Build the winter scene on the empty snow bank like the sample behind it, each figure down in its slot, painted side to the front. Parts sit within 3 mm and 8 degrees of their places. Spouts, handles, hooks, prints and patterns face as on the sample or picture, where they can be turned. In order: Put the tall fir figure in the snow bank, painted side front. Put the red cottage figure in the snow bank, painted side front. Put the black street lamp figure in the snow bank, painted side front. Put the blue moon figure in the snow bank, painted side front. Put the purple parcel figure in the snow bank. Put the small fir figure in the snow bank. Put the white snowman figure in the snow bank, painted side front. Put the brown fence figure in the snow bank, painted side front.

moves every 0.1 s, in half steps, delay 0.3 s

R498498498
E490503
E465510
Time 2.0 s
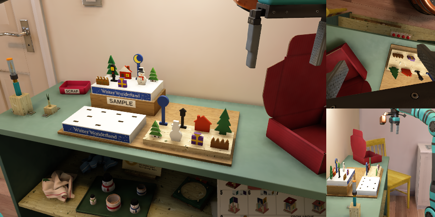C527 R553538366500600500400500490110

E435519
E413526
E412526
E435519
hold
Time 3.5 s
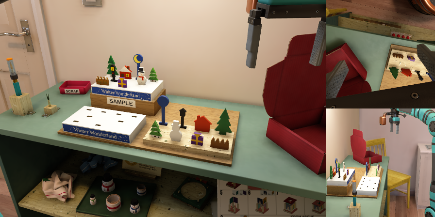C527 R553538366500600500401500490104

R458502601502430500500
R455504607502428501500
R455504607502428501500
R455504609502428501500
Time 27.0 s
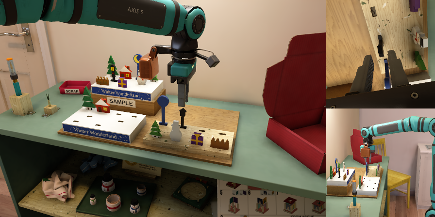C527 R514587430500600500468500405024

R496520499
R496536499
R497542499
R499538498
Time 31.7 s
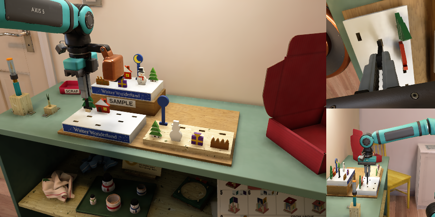C527 R438588444500600500532500595007

R507500496
R507506496
R503510497
R501512497
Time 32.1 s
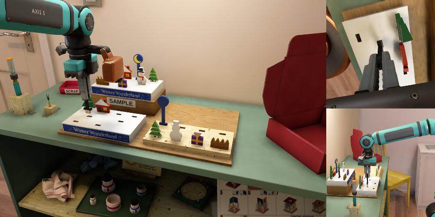C527 R438588444500600500532500595007

R499512498
R499510498
R499510498
R499512498
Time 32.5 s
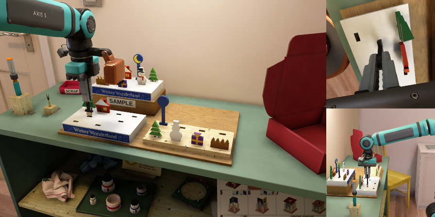C527 R439590444500600500532500595007

R499514498
R499516498
R499516498
R499512498
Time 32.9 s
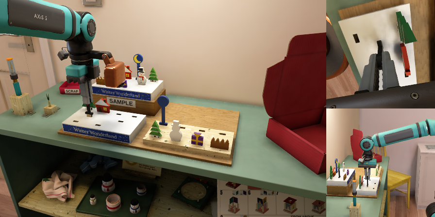C527 R439593444499600500532500595007

hold
hold
R501506497500500500517
hold
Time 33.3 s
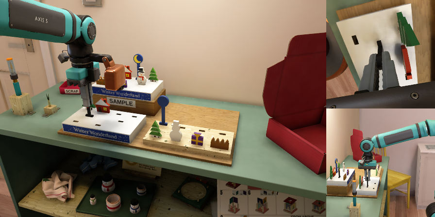C527 R439594444500600500532500595007

hold
R499498498
R499484498
R499464498
R506438498
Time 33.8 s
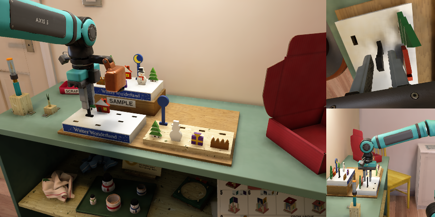C527 R439595444500600500532500595024

R515418495
R540412493
R570420487
R598436484
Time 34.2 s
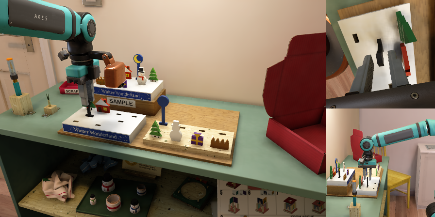C527 R440589444500600500532500595024

R618454482
R626470479
R630482478
R632492477
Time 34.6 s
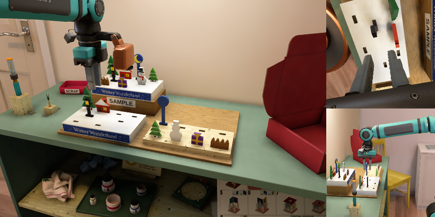C527 R449577442499600500532500595024

R632500477
R632508477
R630516478
R614524481
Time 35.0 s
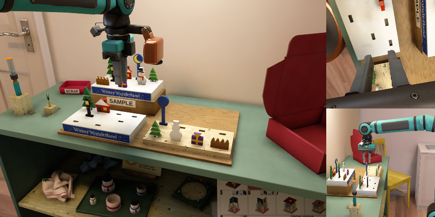C527 R471573439499600500532500595024

R588528485
R554526491
R525516494
hold
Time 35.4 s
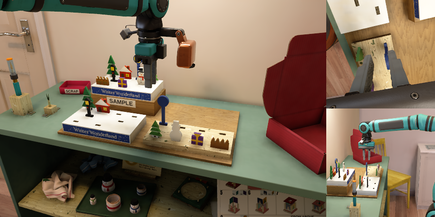C527 R493575436499600500532500595024

hold
hold
hold
hold
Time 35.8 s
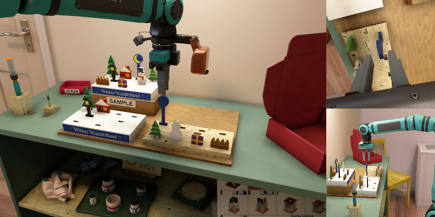C527 R500579435499600500532500595024

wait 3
R497510497
R499522496
R499538496
R499544498
R497542499
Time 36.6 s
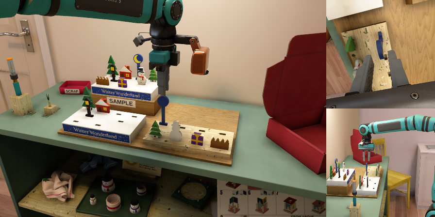C527 R500581435500600500532500595024

R497534499
R497520499
R499510498
hold
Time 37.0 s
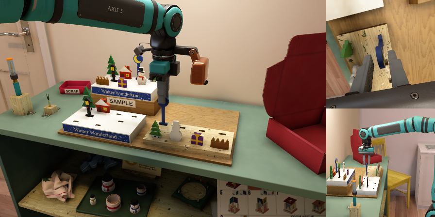C527 R500588435499600500532500595024

hold
R499498498499500498476
hold
hold
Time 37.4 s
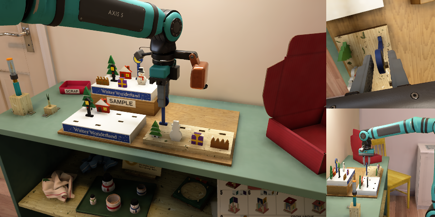C527 R500590435500600500532500595024

hold
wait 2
R497478497
R495456497500494500500
R482436502500466500500
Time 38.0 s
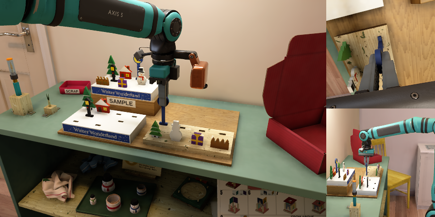C527 R500590435500600500532500595007

R469432508500432500500
R458442512500402500500
R452456516500386502500
R450470516500380502500
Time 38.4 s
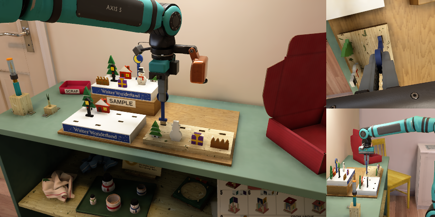C527 R499585435500600500527500596007

R447478515502376502500
R446484515502376501500
R446486513502376501500
R447490515500376500500
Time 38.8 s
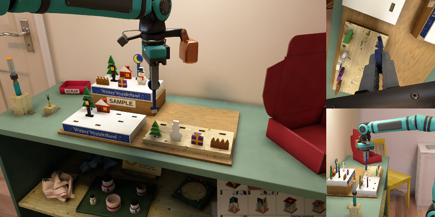C527 R492577438500600499466501594007

R448492516500376500500
R448496517501376502500
R448498514501376502500
R447500514500376502500
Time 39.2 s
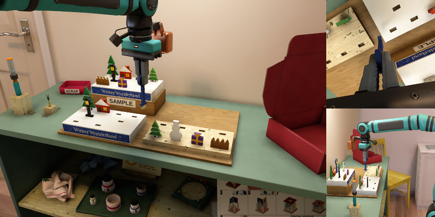C527 R483574440500600499412501547007

R447502515500376502500
R447504515500376502500
R449508516500378500500
R454516514500388500500
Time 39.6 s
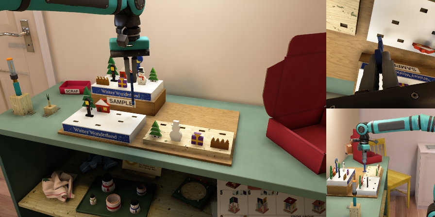C527 R473574444500600500406500467007

R460524511501404501500
R473528507499436503500
R486524503
R496516500
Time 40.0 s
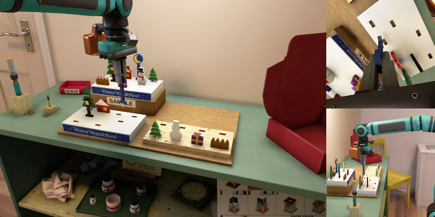C527 R466576446501600500443500418007

hold
hold
hold
R497502499
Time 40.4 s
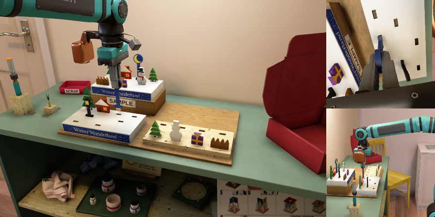C527 R462581447500600499468499405007

R497508499
R497512499
R497510499
R497508499
R497508499
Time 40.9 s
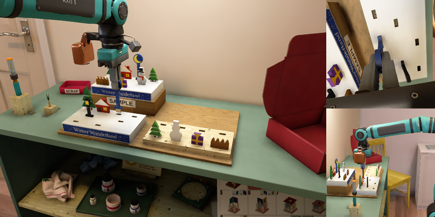C527 R462582447500600499468499405007

R499512498
R499514498
R499516498
R499516498
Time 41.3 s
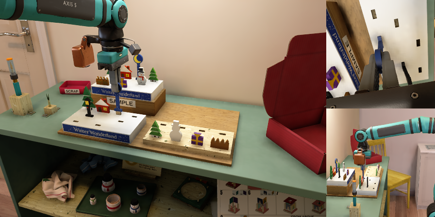C527 R462584448500600499468499405007

R499512498
hold
hold
R499504498500500500517
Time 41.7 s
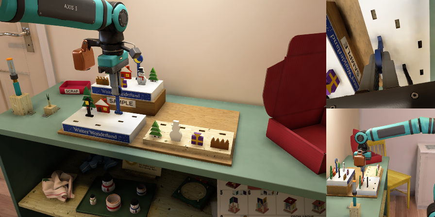C527 R462586448500600499468499405007

hold
hold
hold
R499492498
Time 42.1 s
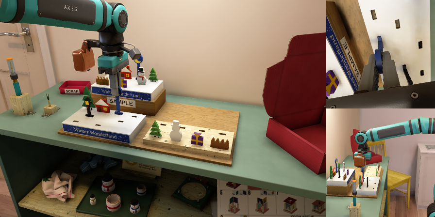C527 R462587447500600499468499405019

R499476498
R501456496
R509442489502502499500
R521440476505508503500
R544450455515526506500
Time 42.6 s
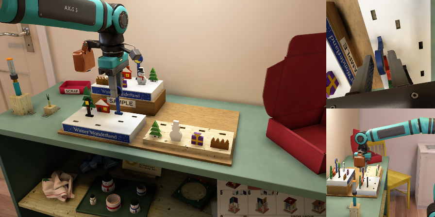C527 R462587448500600499468499405024

R564464435526544512500
R580482424536562516500
R586496421544572519522
R589510423547580520500
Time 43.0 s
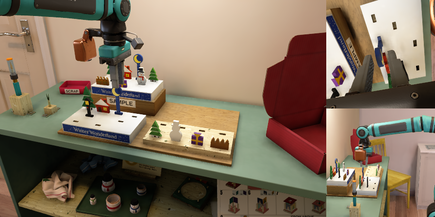C527 R465577445498600502464502407024

R591520422549582520500
R592528422548582523500
R594534423547582521500
R594538423548582520500
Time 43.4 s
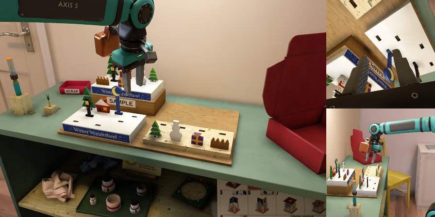C527 R479576432493596527430515430045

R596542422547584521500
R598548424546582520500
R597554427544578519500
R595562432536564515500
